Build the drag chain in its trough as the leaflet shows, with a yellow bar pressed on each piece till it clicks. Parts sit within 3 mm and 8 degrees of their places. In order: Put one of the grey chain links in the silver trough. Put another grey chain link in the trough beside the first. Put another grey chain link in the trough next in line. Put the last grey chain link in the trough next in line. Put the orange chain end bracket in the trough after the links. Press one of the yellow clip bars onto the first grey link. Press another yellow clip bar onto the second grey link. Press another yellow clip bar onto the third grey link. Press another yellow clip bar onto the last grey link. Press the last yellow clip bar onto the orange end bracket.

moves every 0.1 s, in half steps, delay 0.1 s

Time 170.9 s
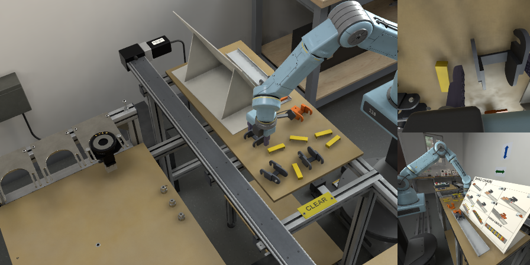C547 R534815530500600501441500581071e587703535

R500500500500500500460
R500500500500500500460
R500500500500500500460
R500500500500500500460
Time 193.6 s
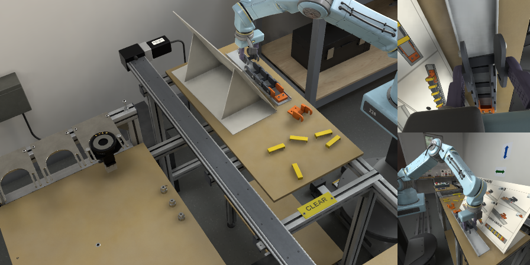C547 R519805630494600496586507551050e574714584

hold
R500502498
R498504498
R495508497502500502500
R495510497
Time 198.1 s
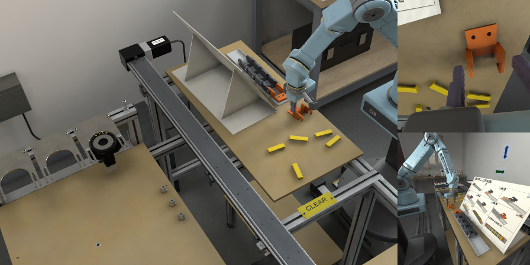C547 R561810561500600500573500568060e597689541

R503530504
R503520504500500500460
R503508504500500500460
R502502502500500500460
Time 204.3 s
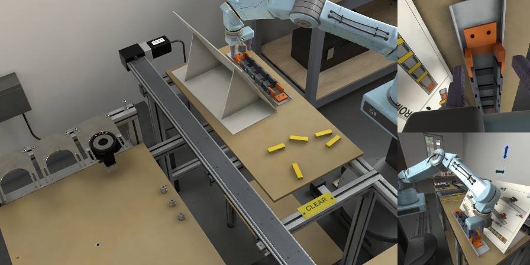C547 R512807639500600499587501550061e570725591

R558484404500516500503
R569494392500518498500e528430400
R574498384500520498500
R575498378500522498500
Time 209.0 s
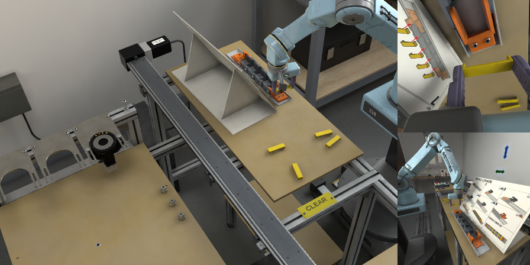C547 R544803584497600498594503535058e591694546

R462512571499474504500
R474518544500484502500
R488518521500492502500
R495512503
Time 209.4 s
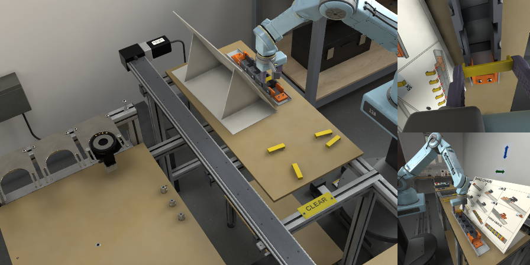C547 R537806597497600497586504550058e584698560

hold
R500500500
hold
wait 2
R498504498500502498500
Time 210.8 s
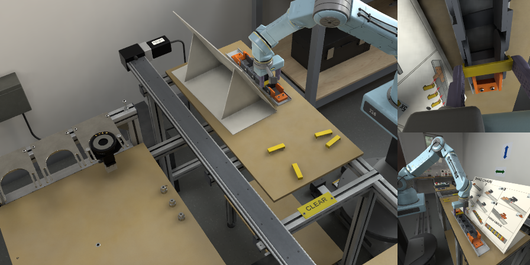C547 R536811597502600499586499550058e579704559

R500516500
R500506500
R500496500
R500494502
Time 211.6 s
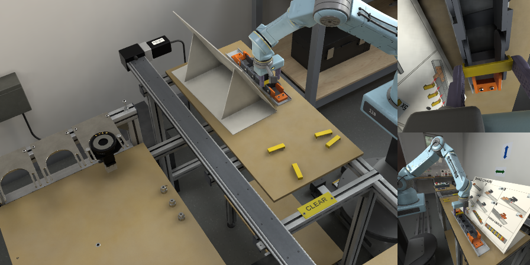C547 R536810597501600499586499551058e580703559

R500506500500500500510
hold
hold
hold
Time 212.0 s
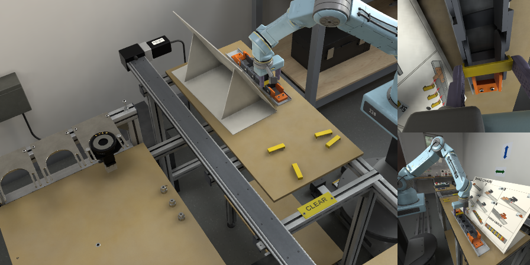C547 R536811597501600499586499550058e580704559

hold
hold
R500498498
R497486496
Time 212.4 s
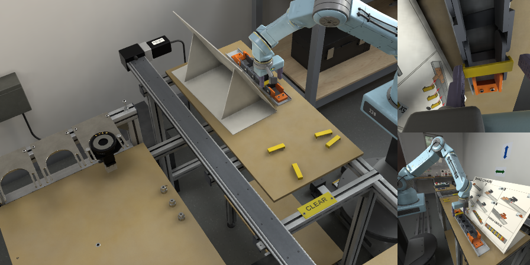C547 R536811597501600499586499550068e579704559

R495472495
R503466485500502500500
R518470470500504500500
R540476438500506500500
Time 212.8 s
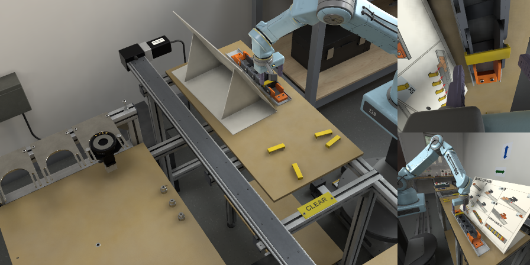C547 R537805595501600499587500550068e582701557

R557486410502510500500
R569494392502512500500e557464421
R574498384500512500500e561468420
R575500382500512500500
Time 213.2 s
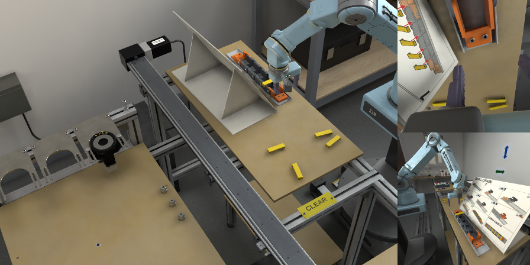C547 R552803572501600499591500542068e595691540

R575500382500512500500
R572502387500512500500
R571506391500512500500
R560520408500510500500
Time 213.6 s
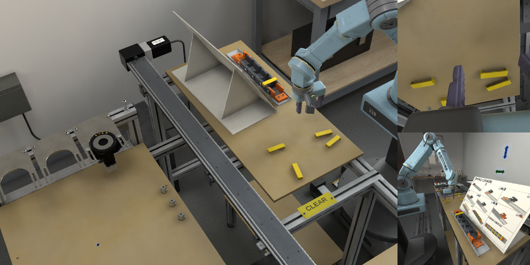C547 R566803550500600499594500534068e607687529

R548532427500508500500
R526538460
R511536483
R501522496
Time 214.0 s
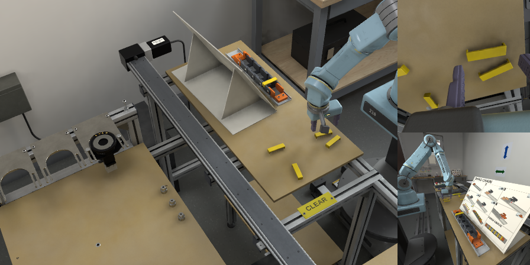C547 R575810537500600500596500530068e613688520

hold
R500500500500500500500
hold
hold
hold
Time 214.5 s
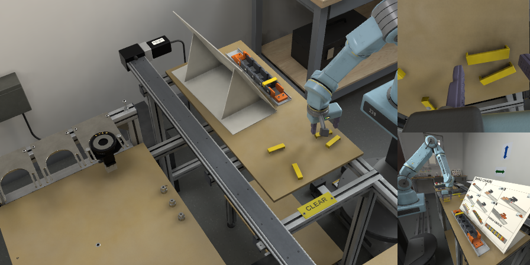C547 R575812537500600500595500530068e611690519

R500514500
R502528502
R502528502
R502520502500500500460
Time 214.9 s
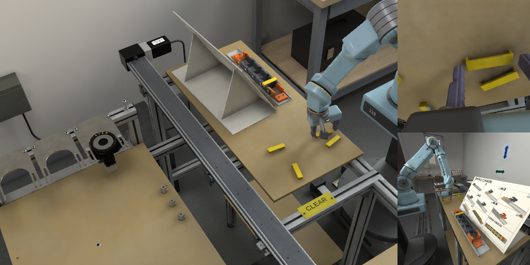C547 R575815537500600500596500530068e609692520

R504512501498500500460
R504506501498500500460
R504502501500500500490
R502502500500500500490
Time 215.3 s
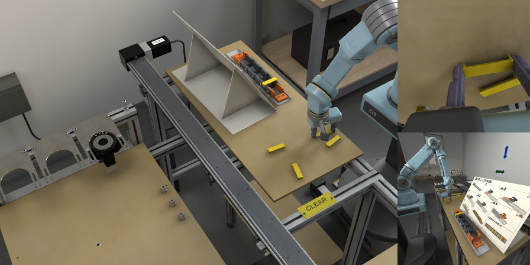C547 R576817538500600499595500530058e606693521

R500502500500500500490
hold
hold
hold
R500486500
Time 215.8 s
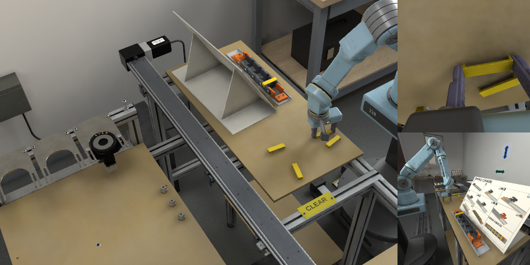C547 R576817538500600499596500530058e606693521

R500468502
R494450511500498500500
R483442526
R462448555500496502500
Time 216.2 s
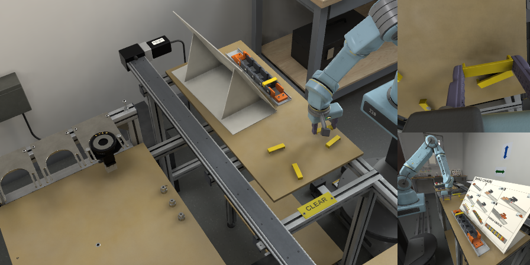C547 R575809539500600499595500531058e612687523

R448466582498492502500
R437484601498490502500
R433494608500490502500e439516560
R429500611500490502500e437524560
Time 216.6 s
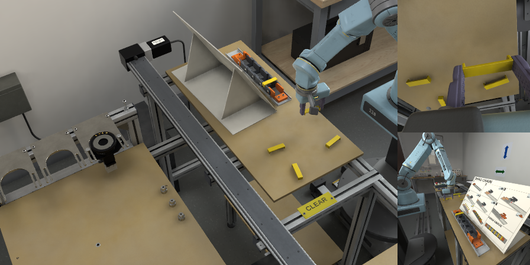C547 R565803555499600499594502535058e607686532

R431502608498492502500e438526566
R430500613498492502500
R431500610501490504500
R433502608501490504500
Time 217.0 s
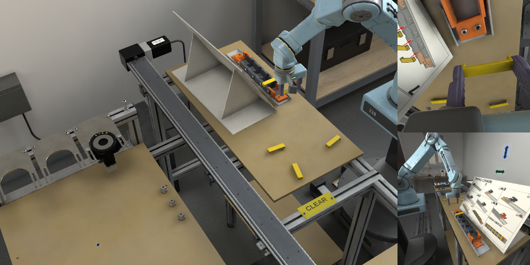C547 R549803579498600498591503542058e593691546

R434502606498490502500
R442508594498492502500
R451512580500494502500
R467518550500496502500
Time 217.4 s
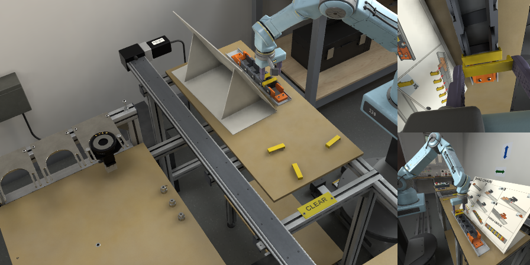C547 R535804601496600497587505548058e583699562

R484520522
R495512507
hold
hold
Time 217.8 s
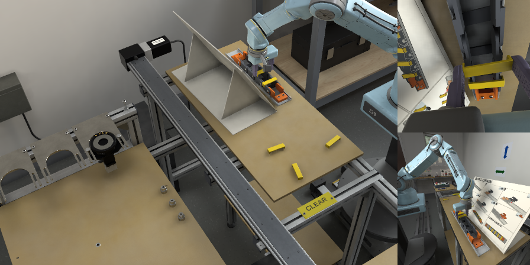C547 R531807608496600497586505550058e579704568

hold
R498504498500498500500
R497508496498498500500
R497510496
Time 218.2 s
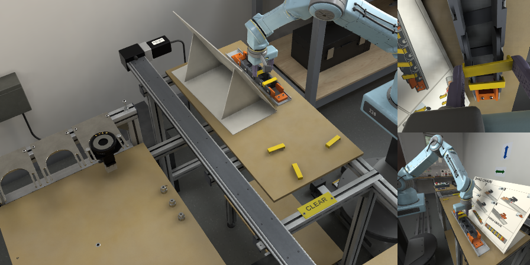C547 R530808608496600497586505551058e579704568

R498510498502500498500
R498512500503500493500
R500516500504500491500
R500518500
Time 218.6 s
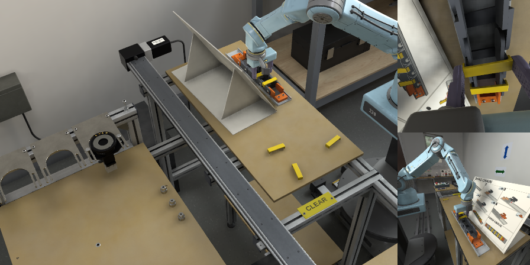C547 R530810608500600498586501551058e576708567

R502518500
R500520498
R500516500
R500506500
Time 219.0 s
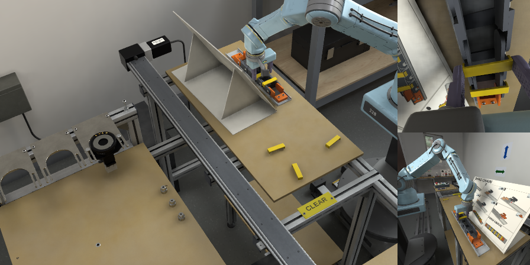C547 R530811608501600500586500551058e576709566

R500496500
R500494500500502500500
R500496500500502500500
hold
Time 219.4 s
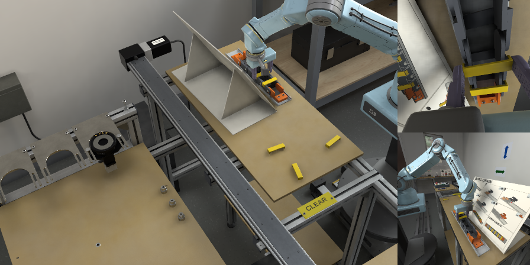C547 R530810608500600499587500550058e576708566

hold
hold
R500502498
R500506500500500500510
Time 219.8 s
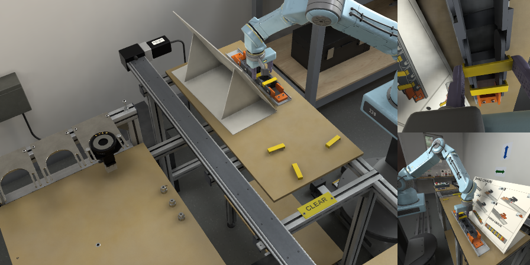C547 R530810608500600499587500550058e576708566

hold
R500502500
hold
R500498498
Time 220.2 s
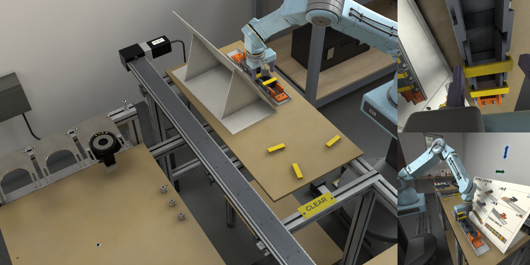C547 R530811608500600499587500550068e576708566

R498486498
R495472495
R503468487
R517472476500504500500
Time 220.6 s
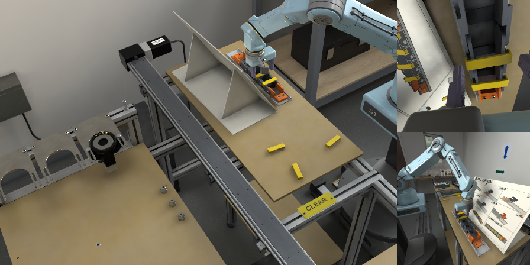C547 R529807607500600499586500550068e577707566

R540478447500510500500e529466451
R556484417500512500500
R564492397502514500500
R566498386502514500500
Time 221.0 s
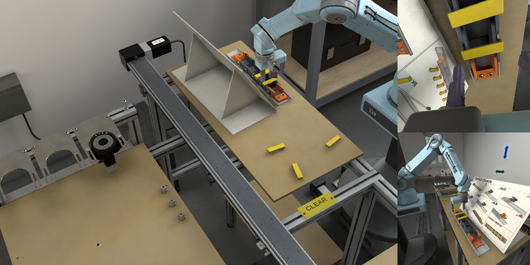C547 R539803594500600499590501544068e583699556

R558500378500512500500
R547500372500512498500
R528500370500510498500
R509500365500506500500
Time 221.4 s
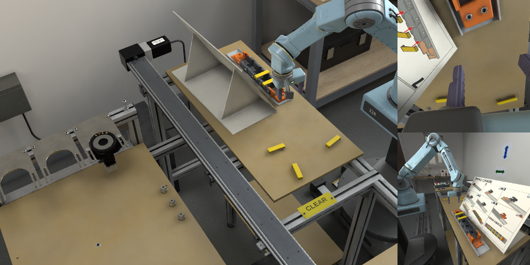C547 R551803567500600500594500535068e595692539

R486500372
R468502376500498500500
R449506384500494500500e506544431
R440512400500494500500
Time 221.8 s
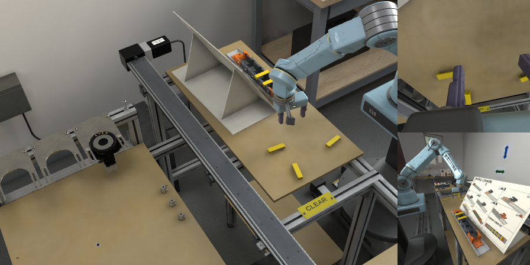C547 R545803536500600500594500535068e603698517

R441522422500494500500
R448532439500492500500
R466536466
R485532489498498500500
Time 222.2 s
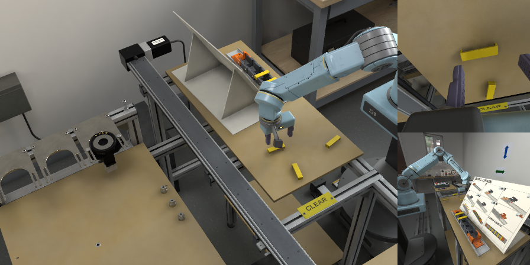C547 R536808522500600501592500539068e599707511

R496520499
R498506500
hold
hold
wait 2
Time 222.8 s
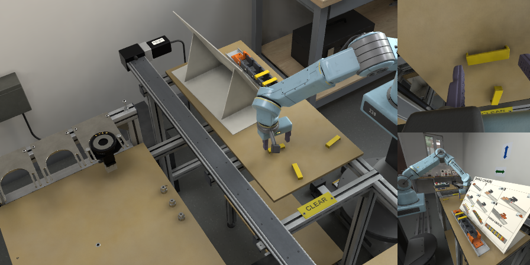C547 R534812522500600500592500539068e597710511

R500500502
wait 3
R500514500
R502528500
R502530502
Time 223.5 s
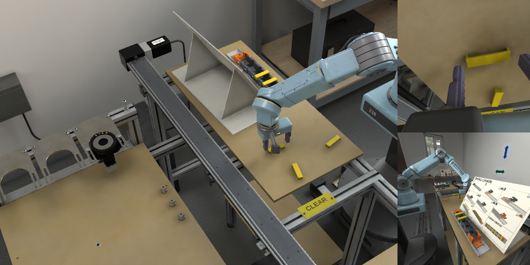C547 R535815522500600500592500539068e596712511

R504520501500500500460
R504510501500500502460
R504504501500500502460
R502502502500500500490
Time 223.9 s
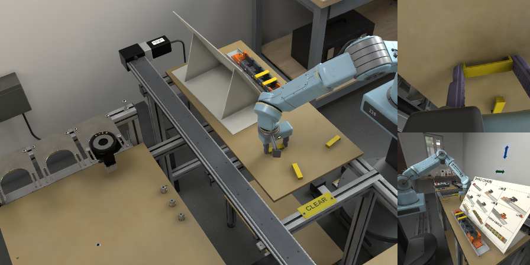C547 R535817522499600500592501539058e595713510

R500502500500500500490
R500502500500500500490
hold
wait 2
R500484500
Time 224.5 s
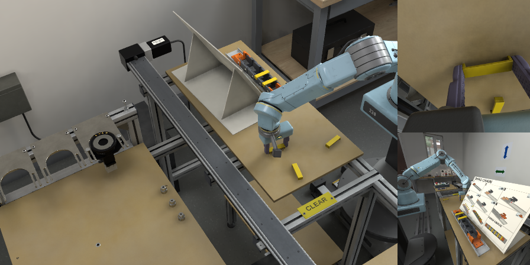C547 R536817522500600500592500539058e595713510

R502464502
R515446515
R530444535500504500500
R550452565500508500500
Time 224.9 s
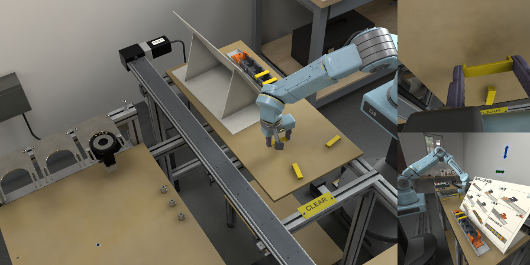C547 R538809525499600500592501539058e598708512

R565464595500508500500
R561482614498506500500
R545496627498506500500
R522500634500502500500e471480576
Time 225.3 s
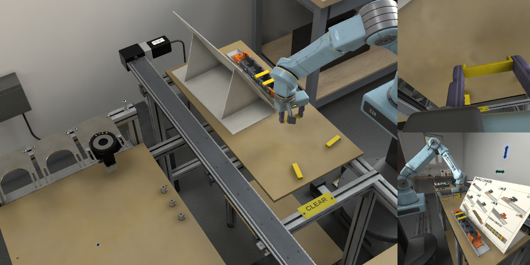C547 R551803550498600499594502533058e602692527

R500500635500498502500e461494580
R479500635500494502500e452504586
R462500633498490502500e449514588
R448500631498488502500
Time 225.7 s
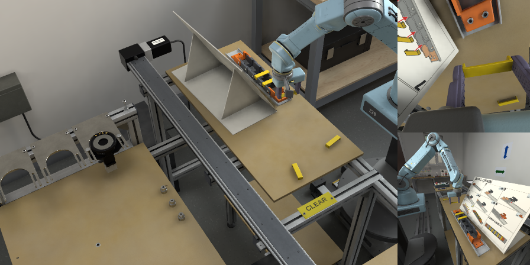C547 R547803579497600498593503537058e592693545

R440500625500488502500
R434500622500488502500
R432504616500488502500
R438508603500488502500
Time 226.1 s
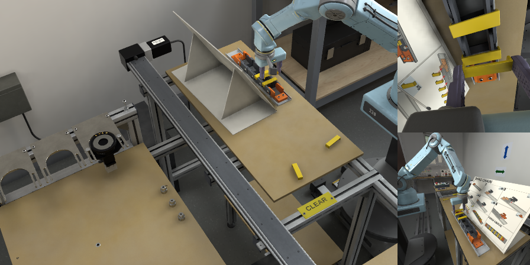C547 R535803603497600497589504545058e583699559

R446512585498490502500
R465518556498494502500
R483520528500496502500
R493512508
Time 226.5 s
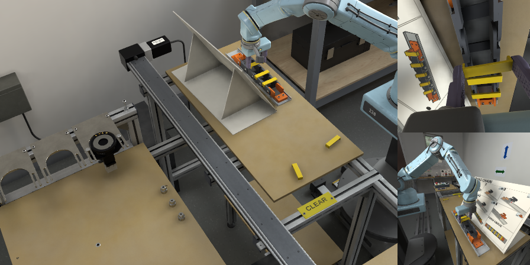C547 R525806619496600497586505551058e575709575

hold
hold
R500500498
hold
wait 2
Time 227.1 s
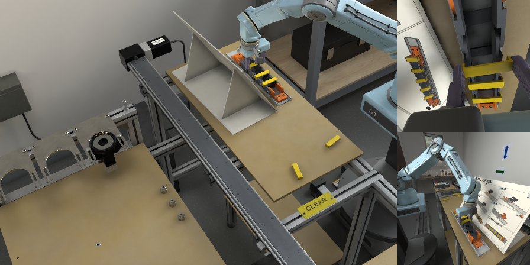C547 R524807619496600497586505551058e575710575

R500500498
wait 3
R498504498500502500500
R496510499
R496512499
R498510498500500498500
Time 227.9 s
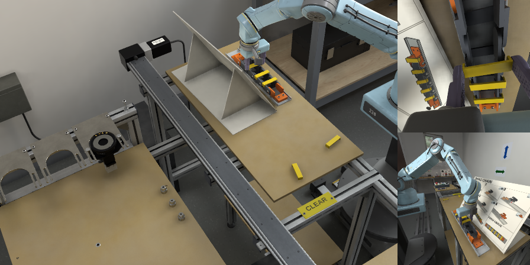C547 R524808619496600497586505550058e575711575

R500512498503500493500
R500516500504500491500
R500518500503500495500
R500520500
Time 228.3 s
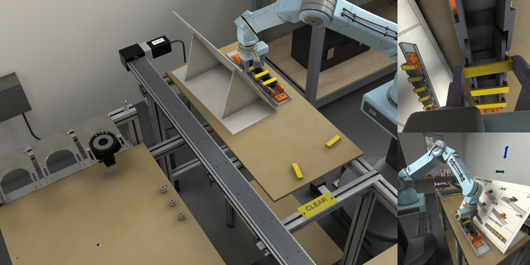C547 R523810619500600499586501550058e573714574

R500520500
R500516500
R500506500498500500500
R500496500
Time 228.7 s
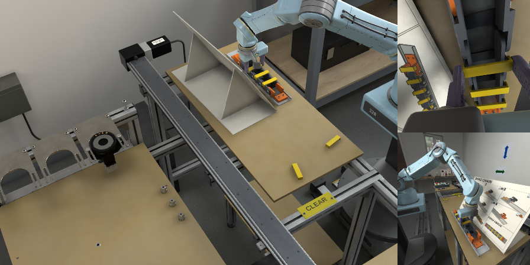C547 R523811619501600500586499551058e572714573

R500494502
hold
hold
hold
R500502500
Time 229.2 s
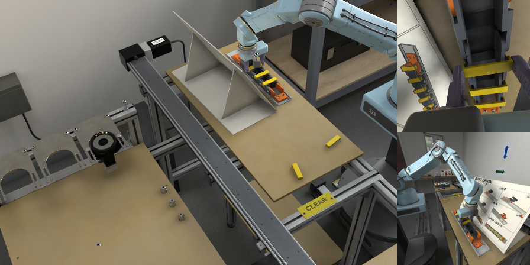C547 R524810619500600499586500550058e573714574

R500506500500500500510
hold
R500502500
hold
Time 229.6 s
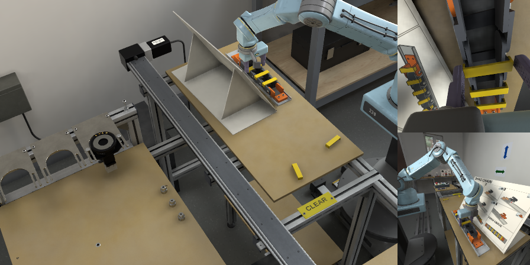C547 R523811619500600499586500550068e573714574

R500498498
R498486498
R495472495
R501468487
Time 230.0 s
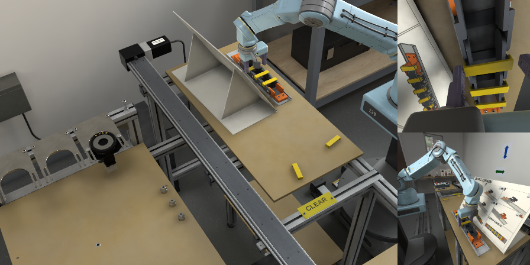C547 R523810619500600499586500551068e573714574

R515470472500498500500
R535478444500496500500
R553486413500494500500e535450433
R564492395500494500500
